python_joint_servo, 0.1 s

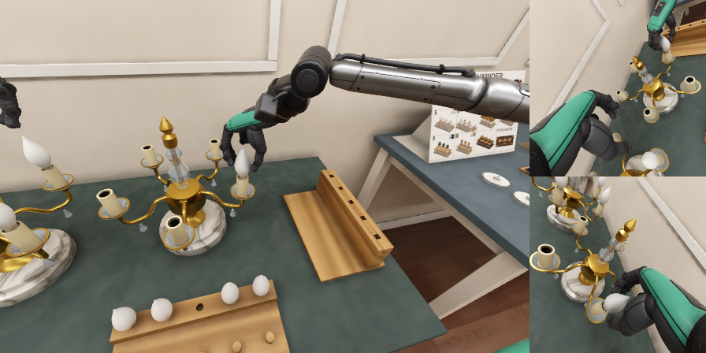R joints 115 51 -98 110 94 -53 13, 514 -77 248, 1 3 -100, 68 74 3, 37, tips 14 21 124, 25 73 126, 6 74 126, -10 42 57, -22 41 52. L joints 105 71 -64 102 104 -84 -6, 488 277 376, -1 0 -100, -75 66 1, 48, tips 15 -15 125, 23 -79 126, 7 -79 125, -10 -40 66, -22 -39 59. Torso joints 220. Base. Head -14 32. Camera 154 -22 518, 73 -21 -65, -24 -97 4
right.servo_j([2.006, 0.898, -1.711, 1.912, 1.639, -0.927, 0.222])
right.gripper.move(0.037)
right.move_thumb(0.014, 0.021, 0.124)
right.move_index(0.025, 0.073, 0.126)
right.move_middle(0.006, 0.074, 0.126)
right.move_ring(-0.010, 0.042, 0.057)
right.move_little(-0.022, 0.041, 0.052)
left.servo_j([1.831, 1.240, -1.119, 1.780, 1.816, -1.467, -0.113])
left.gripper.move(0.048)
left.move_thumb(0.015, -0.015, 0.125)
left.move_index(0.023, -0.079, 0.126)
left.move_middle(0.007, -0.079, 0.125)
left.move_ring(-0.010, -0.040, 0.066)
left.move_little(-0.022, -0.039, 0.059)
torso.move(0.220)
base.move(0.000, 0.000, 0.000)
head.move(-0.250, 0.556)

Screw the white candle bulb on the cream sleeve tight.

right.servo_j([2.037, 0.889, -1.671, 1.892, 1.688, -0.982, 0.205])
right.gripper.move(0.045)
right.move_thumb(0.015, 0.017, 0.124)
right.move_index(0.024, 0.078, 0.125)
right.move_middle(0.006, 0.076, 0.125)
right.move_ring(-0.010, 0.041, 0.062)
right.move_little(-0.021, 0.038, 0.056)
left.servo_j([1.703, 1.290, -1.115, 1.884, 1.957, -1.390, -0.374])
left.gripper.move(0.049)
left.move_little(-0.021, -0.039, 0.059)
